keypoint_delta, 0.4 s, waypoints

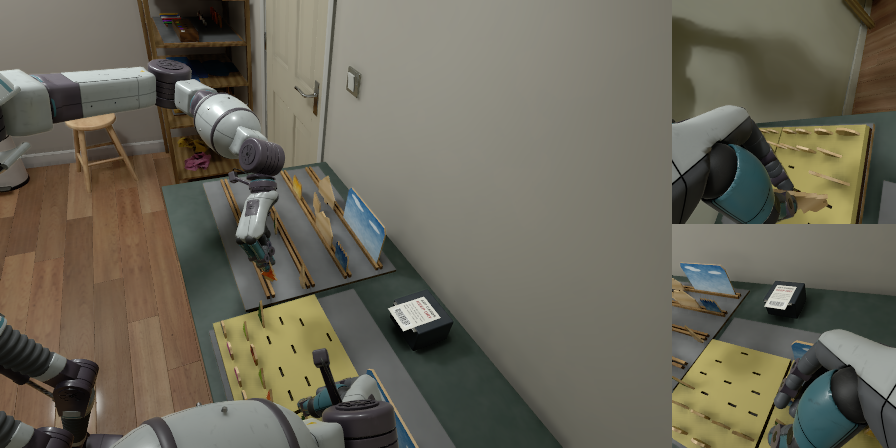R 29 652 345, -56 76 33, 77 34 53, 19, tips 21 38 153, 30 78 154, 6 78 154. L -101 693 707, 36 92 -14, 27 5 96, 0, tips 21 -46 153, 25 -67 155, 9 -56 78. Base. Camera 881, 6 62 78, 100 -9 0

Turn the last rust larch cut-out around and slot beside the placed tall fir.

R500500499504501504498498499t500500501i500500500m500500501 L536516440468501444441497451t501491497i501509497m500500500 B500500500
